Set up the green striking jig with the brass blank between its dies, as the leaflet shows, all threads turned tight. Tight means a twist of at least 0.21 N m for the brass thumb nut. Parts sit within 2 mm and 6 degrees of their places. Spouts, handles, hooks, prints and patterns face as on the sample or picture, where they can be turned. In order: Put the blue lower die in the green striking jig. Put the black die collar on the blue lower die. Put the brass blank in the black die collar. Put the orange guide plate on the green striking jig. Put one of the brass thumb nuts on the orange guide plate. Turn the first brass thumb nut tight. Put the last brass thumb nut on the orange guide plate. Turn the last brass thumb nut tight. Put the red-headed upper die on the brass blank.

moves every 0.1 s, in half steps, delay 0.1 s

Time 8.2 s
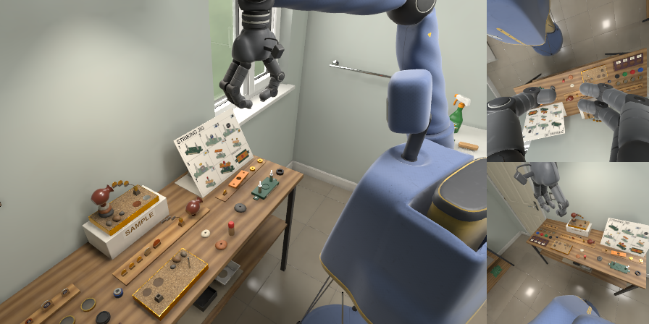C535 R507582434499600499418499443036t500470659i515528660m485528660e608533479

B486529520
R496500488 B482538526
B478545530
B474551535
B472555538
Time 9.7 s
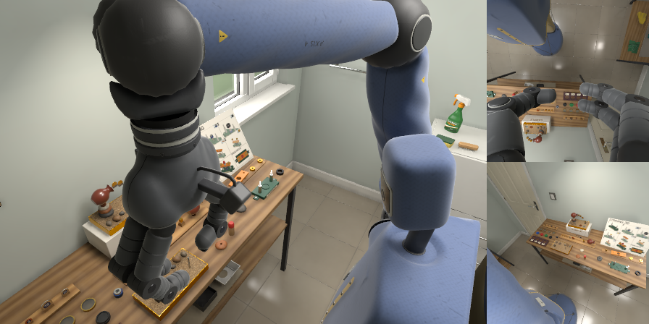C535 R483583311500600500443500418036t500470659i515528660m485528660e563533390

B495510507
hold
hold
hold
hold
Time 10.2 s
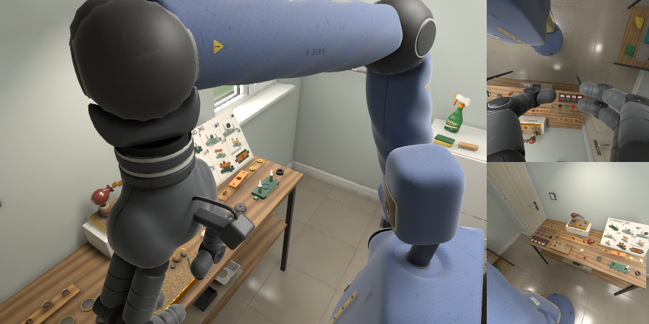C535 R484582306500600499445499417036t500470659i515528660m485528660e561533387

hold
hold
hold
hold
R497504505500508498500e506498501
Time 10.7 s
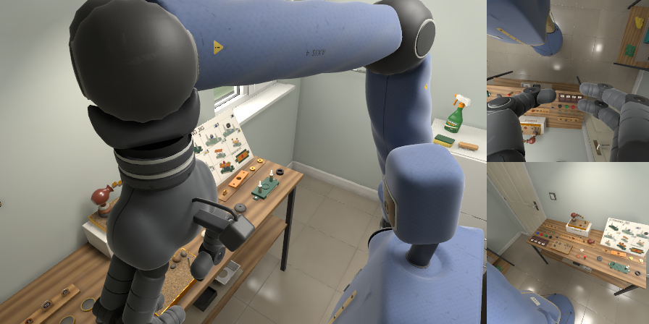C535 R484583305500600500445499417036t500470659i515528660m485528660e562533387

R490512512499518494500e511496502
R479524524496532490500
R467534536494546489500
R457544545494558487500
R453548548494564485500
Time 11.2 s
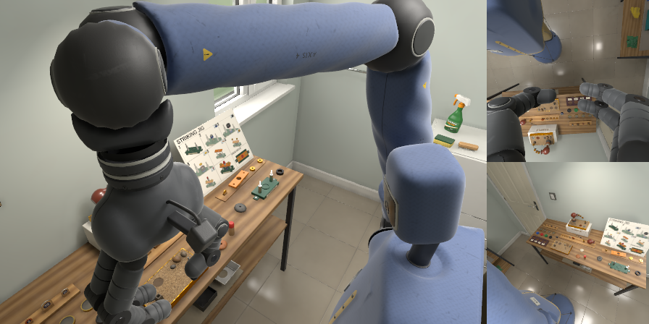C535 R478589311507600496424503436036t500470659i515528660m485528660e561533390

R451552550492566487500
R451554548492566491500
R455554548495568493500
R455556548495568495500e525488506
R451560548495568497500e527488518
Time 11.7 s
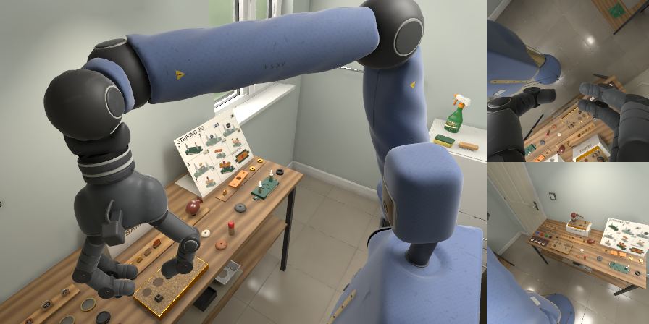C535 R464604325512598482401511493036t500470659i515528660m485528660e563532394

R451562550498568498500e524490522
R451564550500568500500e520492523
R453564548500568502500e513494528
R453566548500568502500e504496536
R453568550502568502500e493502542
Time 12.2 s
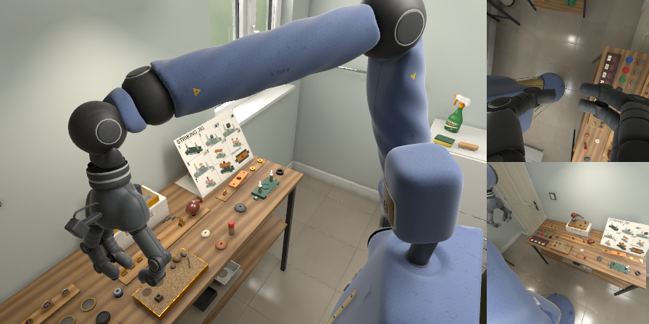C535 R450622339502597474417516553036t500470659i515528660m485528660e564531404

R453570550503568504500e482508552
R455570550503568504500e471516559
R455570550500568502500e458524568
R455572550500570502500e446534569
R455574548500568502500e447534551
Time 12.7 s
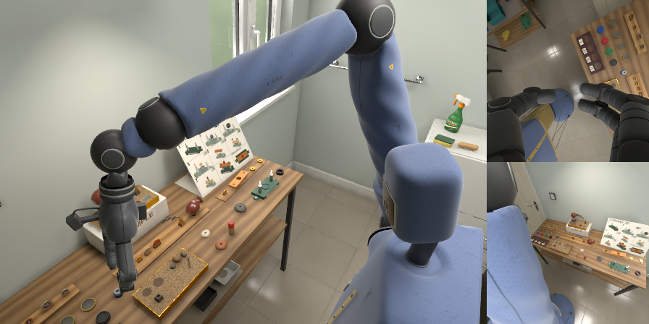C535 R436642354487596477465517592036t500470659i515528660m485528660e554537422

R455574548500568500500
R455574548500568498500
R455576548498568498500
R455578548496568499500
R455578550495568497500
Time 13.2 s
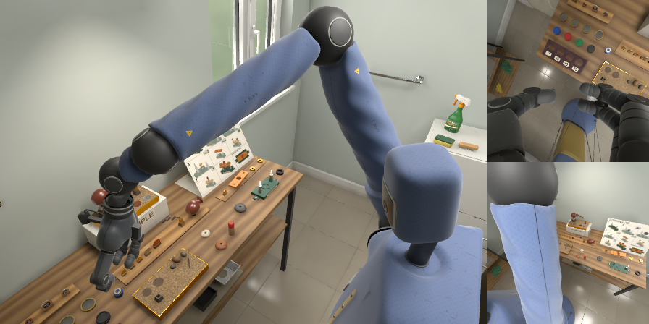C535 R423663369478596486528520594036t500470659i515528660m485528660e540546430

R455578550495568497500e437546514
R455578548495568497500e437550514
R457578545493568495500e434556519
R459578545493566495500
R457578547493568495500
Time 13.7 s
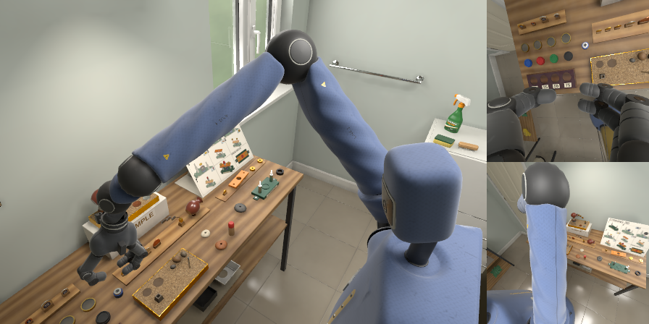C535 R411685384477597494579522557036t500470659i515528660m485528660e523560436

R459578545495568493500
R460578543495568493500
R464578540495566493500
R466578540493566493500e441580514
R468578538495566493500
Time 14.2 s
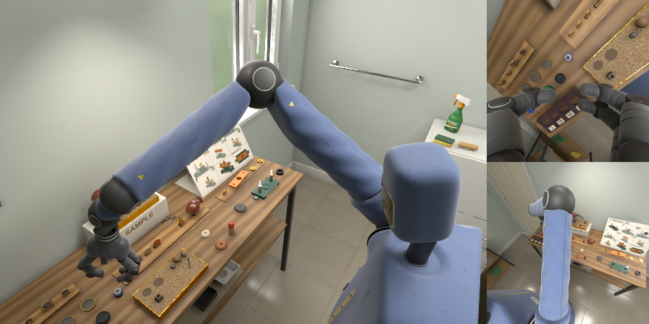C535 R400708397483599501599517497036t500470659i515528660m485528660e507580441

R471578535494566491500
R473576531494566491500
R478572526494562491500
R483568519496558490500
R488560514496552490500
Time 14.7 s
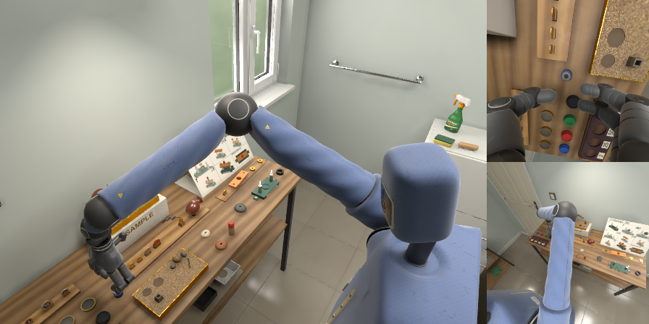C535 R393729406494600501580506440036t500470659i515528660m485528660e494603444

R493552507497544492500
R497538505499534494500e479546495
R498524500499522496500
R500508498500510498500
hold
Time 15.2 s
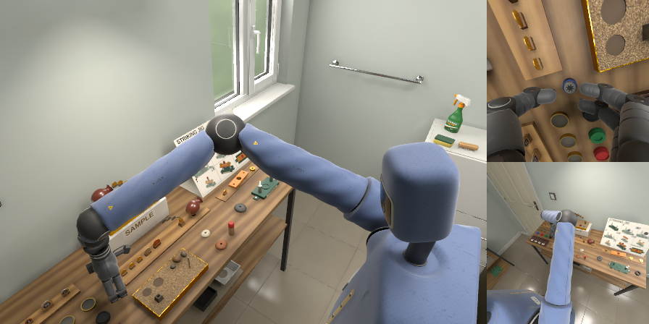C535 R391740408500600500556500417036t500470659i515528660m485528660e489613444

hold
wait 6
R500498498
hold
hold
R502496498
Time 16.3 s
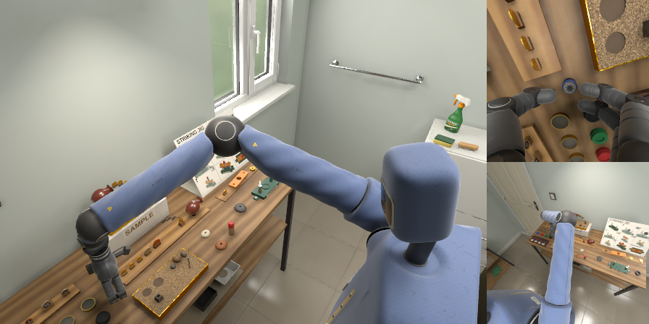C535 R391740408500600500556500417036t500470659i515528660m485528660e489613444

hold
R502498498
R504502499
R506506499500502502500
R508512501
R508520499
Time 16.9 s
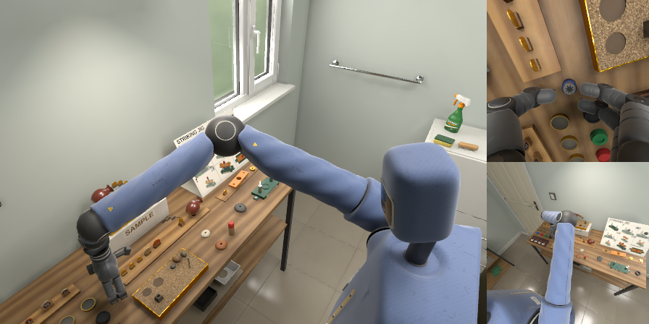C535 R392742408500600500555500417036t500470659i515528660m485528660e490614446

R504522499
R502522500t500504500i500496500m500496500e491530506
R502516498t500512500i500488500m500488500e490528504
R502510498e492522501
R502502500t500500499i500499499m500499499e496512499
